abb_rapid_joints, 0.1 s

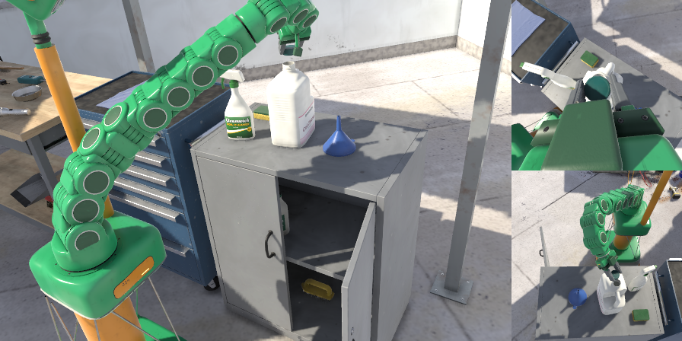R joints -70 19 9 1 36 35 -68, 312 766 1243, -51 50 -71, 70 72 0, 46. Camera 1056 -484 1693, -51 67 -53, 83 54 -11
MoveAbsJ [-69.6,18.7,9.0,1.2,36.2,35.4,-67.9], vmax, fine, tool0;
g_MoveTo 46.1;

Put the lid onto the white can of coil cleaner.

MoveAbsJ [-66.5,19.8,6.8,0.1,40.3,36.0,-66.2], vmax, fine, tool0;
g_MoveTo 36.2;
